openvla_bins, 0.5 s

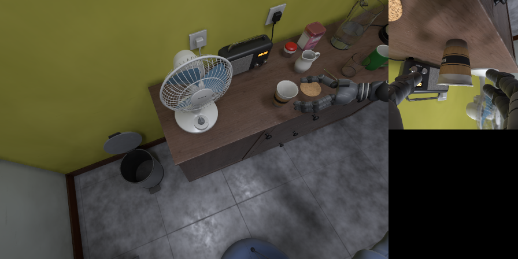R 467 -159 788, -78 -10 62, -39 86 -34, 115, tips 0 -69 177, 15 69 178, -15 68 178. Camera 1615, -5 -39 -92

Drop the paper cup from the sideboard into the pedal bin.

91 126 154 128 128 128 172 128 132 128 128 123 128 128 122 128
